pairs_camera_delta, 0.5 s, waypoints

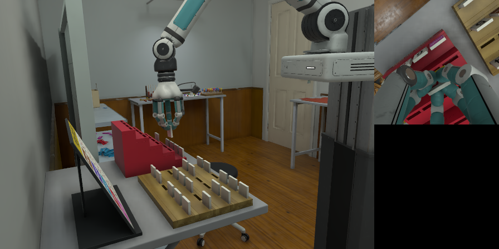R -59 4 952, 7 99 13, -90 11 -41, 11, tips 0 -12 145, 12 -6 145, 8 12 146, -8 13 146, -12 -6 146. Camera 324, -3 -98 -22

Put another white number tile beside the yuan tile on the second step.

position x=-35 y=+14 z=+48 rotation rx=+0.0 ry=+0.0 rz=+0.2 grip=-11 thumb thumb_x=+0 thumb_y=+1 thumb_z=-1 index index_x=-2 index_y=+3 index_z=-1 middle middle_x=-2 middle_y=-5 middle_z=-2 ring ring_x=+2 ring_y=-4 ring_z=-2 little little_x=+2 little_y=+3 little_z=-1
